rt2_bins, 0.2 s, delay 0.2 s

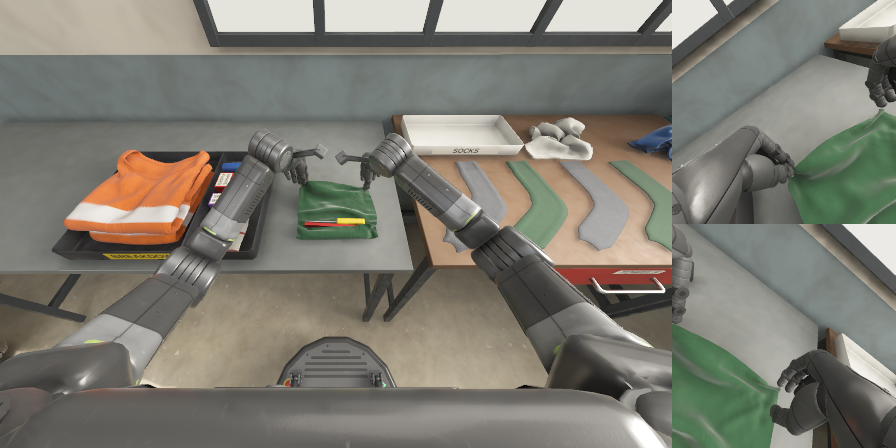R 603 -91 62, 5 5 -100, 100 0 5, 26, tips 15 26 124, 21 67 125, 4 67 125, -13 68 122, -28 70 109. L 600 102 74, 3 -11 -99, -100 0 -3, 0, tips 17 -47 124, 23 -57 127, 4 -43 124, -13 -47 121, -28 -49 109. Base. Head 0 52. Camera 92 0 562, 57 0 -82, 0 -100 0

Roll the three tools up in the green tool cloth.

0 129 128 128 128 128 128 186 128 128 128 128 128 128 128 128 128 128 128 128 128 128 128 128 128 128 128 128 128 255 128 128 128 128 128 128 128 128 128 128 128 128 128 128 128 128 128 128 128 128
